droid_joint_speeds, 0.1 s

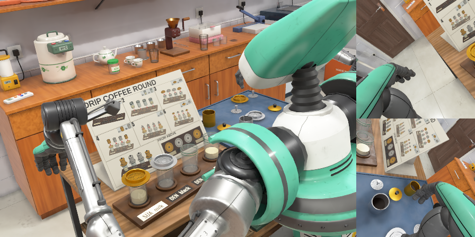R joints 101 75 -75 85 114 -78 -42, 531 -376 182, 0 0 -100, 60 80 1, 69, tips 15 5 124, 24 89 126, 6 89 125, -10 40 66, -21 39 60. L joints 114 114 -69 124 98 -84 11, 349 447 243, 0 0 -100, -100 1 0, 96, tips 15 12 123, 21 -106 124, 4 -106 125, -13 -107 122, -28 -104 102. Torso joints 200. Base. Camera -327 652 685, 72 -55 -43, -63 -77 -7

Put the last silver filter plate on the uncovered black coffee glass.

[-0.37, 0.07, -0.08, -0.15, -0.13, 0.49, -0.09, 0.27, 0.000, 0.000, 0.000, 0.000, 0.000, 0.000, 0.000, 0.000, 0.000, 0.000, 0.000, 0.000, 0.000, 0.000, 0.000, 0.00, 0.01, 0.00, 0.01, 0.01, 0.00, 0.00, 0.00, 0.000, 0.000, 0.000, 0.000, 0.000, 0.000, 0.000, 0.000, 0.000, 0.000, 0.000, 0.000, 0.000, 0.000, 0.000, 0.000, 0.000, 0.000, 0.00]
